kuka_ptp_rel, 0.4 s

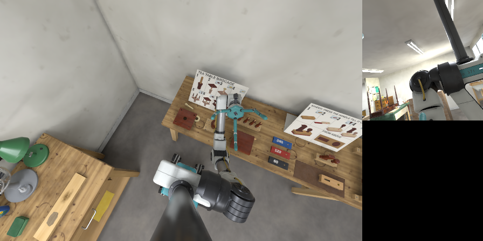R joints 27 -5 -19 99 -10 108 -56, 282 -132 1405, -83 -7 55, -47 62 -63, 175, tips 0 -113 189, 98 57 189, -97 56 189. Torso joints 484. Base. Camera 29 17 1983, 33 14 -93, 38 -93 0

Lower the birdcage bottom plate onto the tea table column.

PTP_REL {A1 2.63, A2 2.82, A3 0.52, A4 -3.45, A5 -13.24, A6 4.80, A7 -7.17}
